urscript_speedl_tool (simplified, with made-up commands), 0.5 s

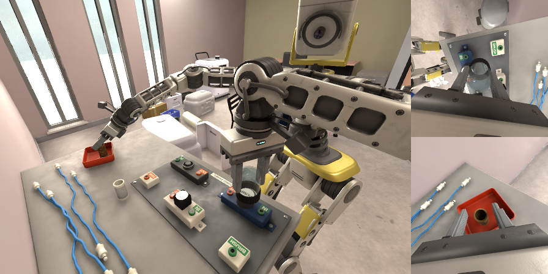R -447 354 650, -76 64 -10, -13 0 99, 56. L 79 269 298, 0 100 0, -93 0 -36, 46. Base. Camera 426, -2 47 88, 100 4 0

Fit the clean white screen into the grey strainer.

right: speedl(in_tool([0.006, -0.129, -0.124, 0.00, 0.00, 0.00]), a=5)
right: rq_move(124)
left: speedl(in_tool([0.000, 0.000, 0.000, 0.00, 0.00, 0.00]), a=5)
left: rq_move(171)
set_base([0.000, 0.000, 0.000])
